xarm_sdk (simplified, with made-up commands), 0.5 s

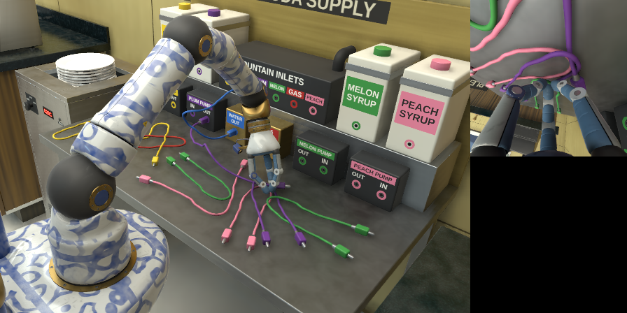R 548 -50 33, -19 -47 -86, 89 -45 5, 0, tips 0 -11 149, 7 8 150, -1 0 145. Base. Camera -226 -591 648, 66 57 -49, 67 -74 4
arm.set_servo_cartesian([547.6, -50.5, 32.8, 176.8, 30.0, 61.8])
arm.set_gripper_position(0)
arm.move_thumb(0.0, -11.4, 148.5)
arm.move_index(7.0, 8.0, 149.5)
arm.move_middle(-1.2, 0.3, 145.2)
base.move(0.0, 0.0, 0.0)

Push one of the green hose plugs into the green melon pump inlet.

arm.set_servo_cartesian([544.5, -51.3, 23.5, 177.5, 30.5, 58.8])
arm.set_gripper_position(60)
arm.move_thumb(0.0, 10.4, 135.5)
arm.move_index(-20.4, -11.9, 127.6)
arm.move_middle(18.9, -11.3, 129.0)
base.move(0.1, 0.0, 0.0)
